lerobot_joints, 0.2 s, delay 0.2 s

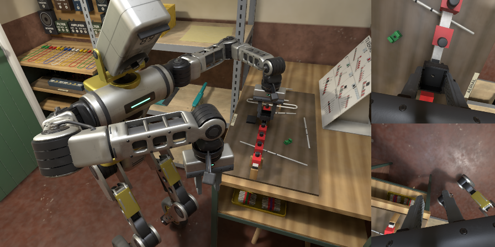R joints 116 19 -102 85 -65 89 96, 455 -50 1011, 0 0 -100, -54 -84 0, 35. L joints 88 94 -81 116 -86 95 -41, 326 426 917, 1 -3 -100, -89 -46 0, 40. Torso joints 337. Base. Camera 743 -359 1547, -60 52 -61, 68 73 -5
{"right_j1.pos": 116.4, "right_j2.pos": 18.8, "right_j3.pos": -102.3, "right_j4.pos": 85.1, "right_j5.pos": -64.9, "right_j6.pos": 89.1, "right_j7.pos": 95.9, "right_grip.pos": 32, "left_j1.pos": 87.7, "left_j2.pos": 93.8, "left_j3.pos": -80.8, "left_j4.pos": 115.5, "left_j5.pos": -85.6, "left_j6.pos": 94.9, "left_j7.pos": -40.8, "left_grip.pos": 36, "t1.pos": 337.0, "forward.pos": 0.0, "left.pos": 0.0, "turn_left.pos": 0.0}

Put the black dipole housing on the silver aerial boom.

{"right_j1.pos": 116.4, "right_j2.pos": 18.8, "right_j3.pos": -102.3, "right_j4.pos": 85.1, "right_j5.pos": -65.0, "right_j6.pos": 89.1, "right_j7.pos": 96.0, "right_grip.pos": 32, "left_j1.pos": 85.3, "left_j2.pos": 93.3, "left_j3.pos": -82.5, "left_j4.pos": 116.4, "left_j5.pos": -88.6, "left_j6.pos": 92.4, "left_j7.pos": -39.8, "left_grip.pos": 27, "t1.pos": 337.0, "forward.pos": 0.0, "left.pos": 0.0, "turn_left.pos": 0.0}
